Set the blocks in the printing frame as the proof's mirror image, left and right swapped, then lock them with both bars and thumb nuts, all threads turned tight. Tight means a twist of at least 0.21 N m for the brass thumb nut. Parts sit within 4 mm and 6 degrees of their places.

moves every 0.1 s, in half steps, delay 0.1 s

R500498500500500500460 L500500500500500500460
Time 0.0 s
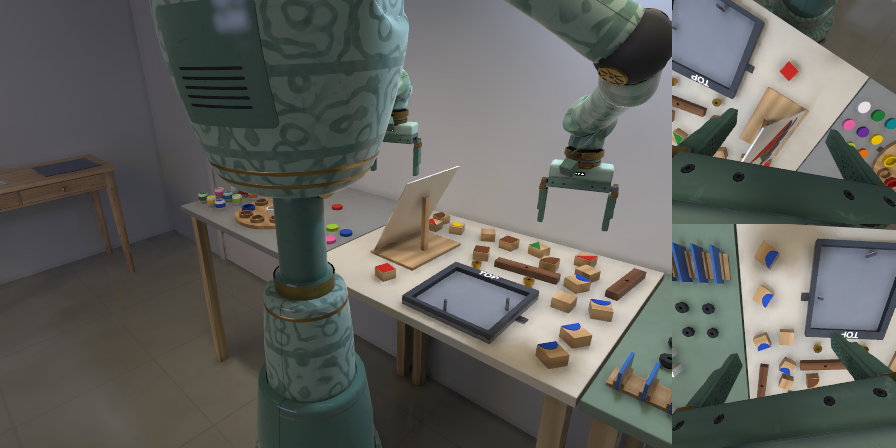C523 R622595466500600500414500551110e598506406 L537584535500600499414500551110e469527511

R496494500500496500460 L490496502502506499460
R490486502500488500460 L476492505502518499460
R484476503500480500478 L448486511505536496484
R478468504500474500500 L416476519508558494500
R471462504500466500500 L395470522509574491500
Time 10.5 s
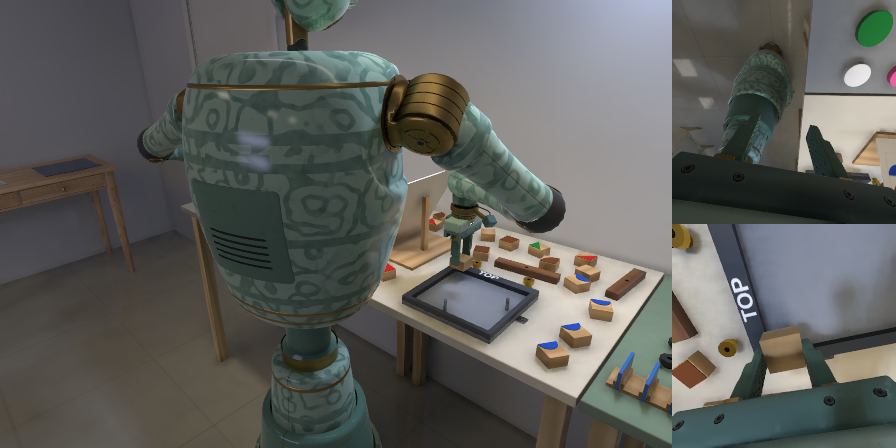C523 R580642518500600500428500431043e595578447 L454624553517594470587500549058e381558539

R498534501
R501524506
R501516511
R500508509
R500502504502500499512
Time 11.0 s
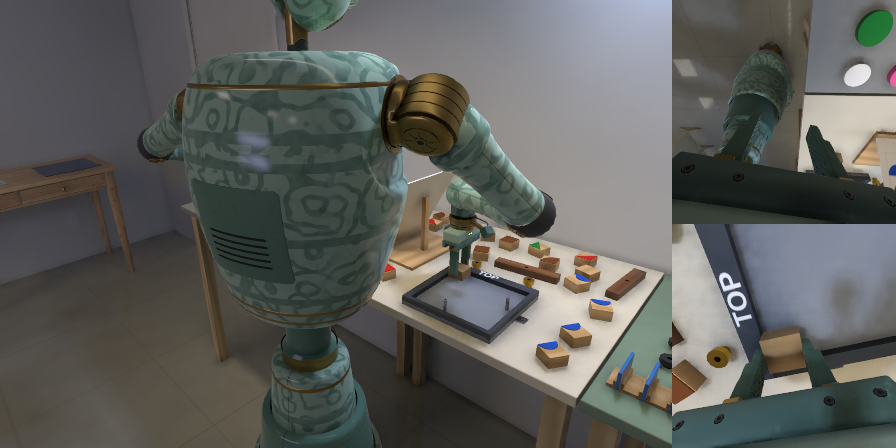C523 R580649519500600499427499431043e591581449 L454624553517594470587500549058e381558539

R500502504
R501496502
R500470496
R502446490
R512456479
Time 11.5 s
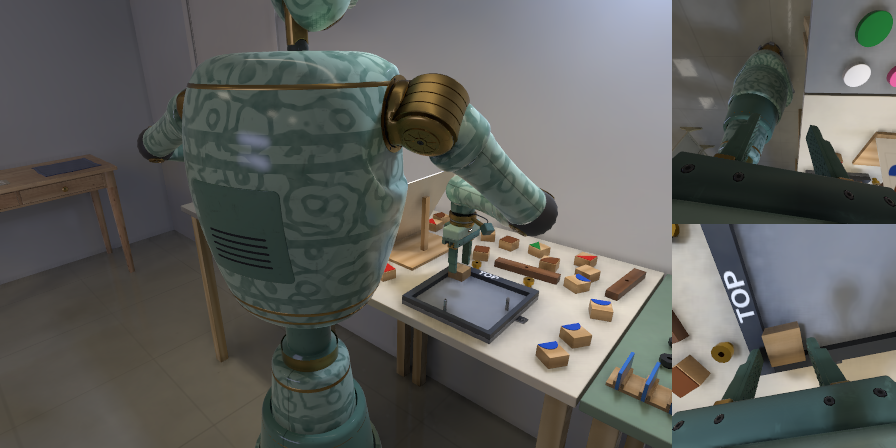C523 R580645519500600500427500431055e592580449 L454624553517594470587500549058e381558539

R528478461
R550490426
R568490398
R577492381
R581492379
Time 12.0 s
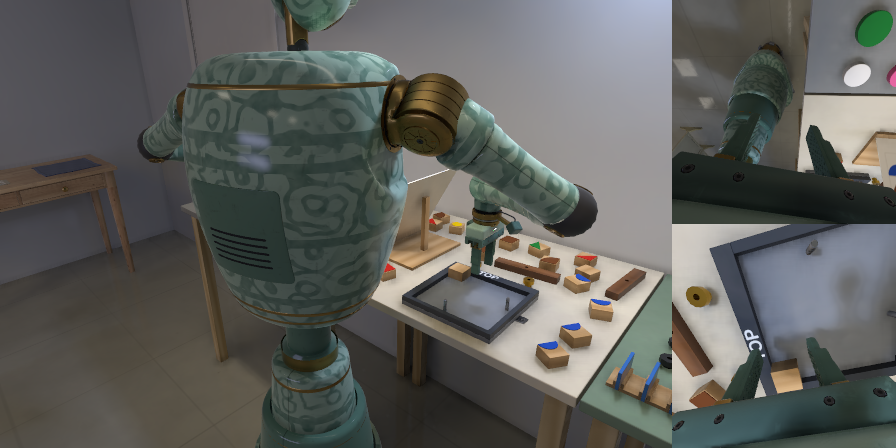C523 R595640497500600500427501431055e603571427 L454624553517594470587500549058e381558539

R578492383
R573492390
R556494415
R537496446
R519498474
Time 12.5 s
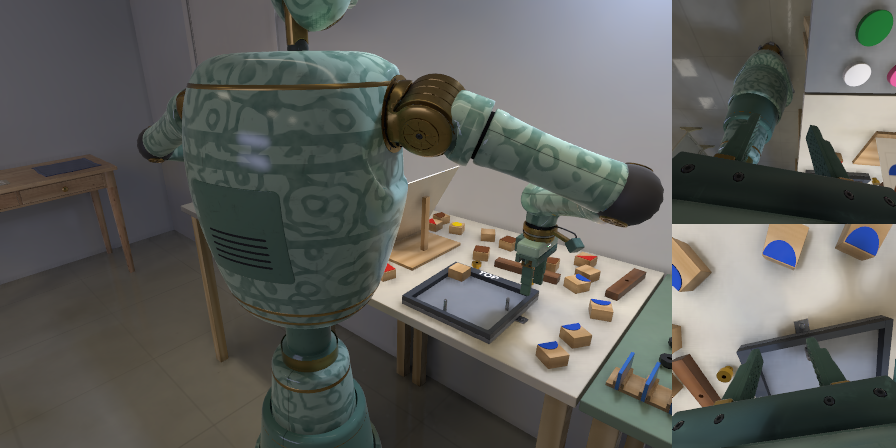C523 R611638472500600501427500431055e607556405 L454624553517594470587500549058e381558539

hold
hold
hold
B501499503
B504496513
B509493528
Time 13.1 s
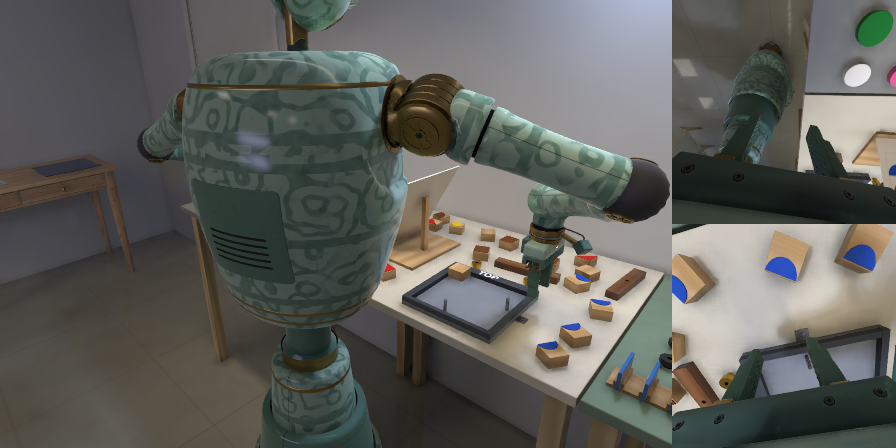C523 R612638472500600500428500431055e609555407 L454624553517594470587500550058e381558538

B515490542
B519486554
R501500502 B522484562
B524483569
B525482572
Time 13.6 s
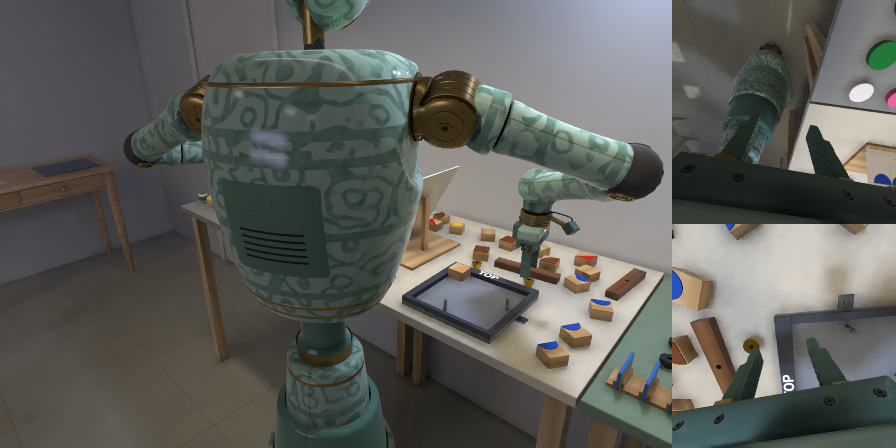C523 R616638502500600500442500419055e627555440 L446624551522594474576500565058e376558521

B525482572
B524483569
B522485562
B519487553
B515490542
